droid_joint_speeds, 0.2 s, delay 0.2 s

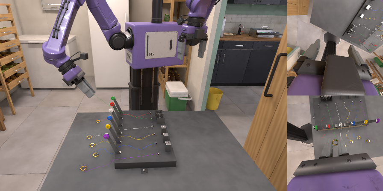R joints 170 25 -48 118 48 -68 50, 354 -432 1034, 26 54 -80, 95 -27 13, 21. L joints 155 5 49 93 3 -88 77, 424 -5 1181, 0 0 -100, 0 -100 0, 94. Torso joints 787. Base. Camera 1078 -482 1376, -83 33 -45, 36 93 2

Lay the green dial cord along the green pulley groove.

[-0.35, -0.30, -0.45, 0.39, 0.49, -0.37, -0.69, 0.83, -0.01, 0.00, 0.00, -0.01, 0.00, 0.00, -0.01, 0.00, 0.001, 0.000, 0.000, 0.00]
